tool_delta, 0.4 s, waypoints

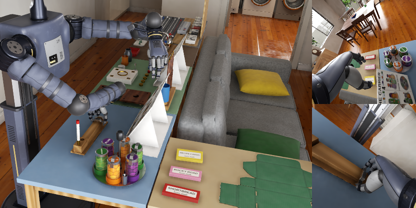R -237 992 1621, 0 100 0, -97 0 24, 36, tips 15 10 124, 15 80 125, 7 43 71, -10 40 63, -21 39 57. L 29 621 1437, 0 100 0, -24 0 97, 66, tips 15 -6 124, 24 -87 125, 6 -88 125, -10 -40 66, -21 -39 60. Base. Camera 1034, 3 48 88, 100 -7 0

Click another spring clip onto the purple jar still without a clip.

R528483431500500519485t501518498i501483497m500500495r500500495l500500497 L500500500500500500501t500500500i500500500r500500499l500500500 B500500500
